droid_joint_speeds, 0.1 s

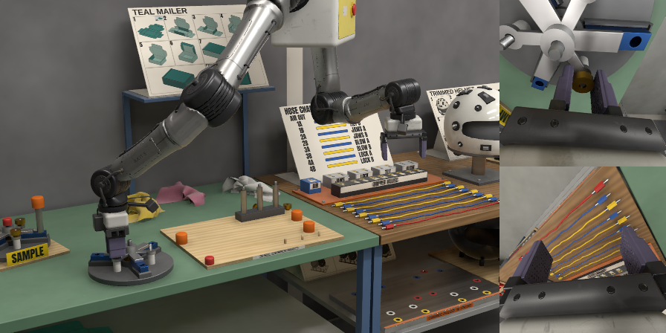R joints -3 -2 -139 106 3 -110 35, -253 0 222, -4 -4 -100, 96 26 -5, 94. L joints 13 52 -43 65 61 -54 -137, 374 528 71, 0 0 -100, -63 78 0, 27. Torso joints 604. Base. Camera -420 1914 672, 30 -92 -25, -95 -30 -2

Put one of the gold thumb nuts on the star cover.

[0.00, 0.00, 0.00, 0.00, 0.00, 0.00, 0.00, 0.00, 0.05, 0.09, -0.22, 0.05, 0.13, 0.20, -1.62, 0.57, 0.000, 0.000, 0.000, 0.00]
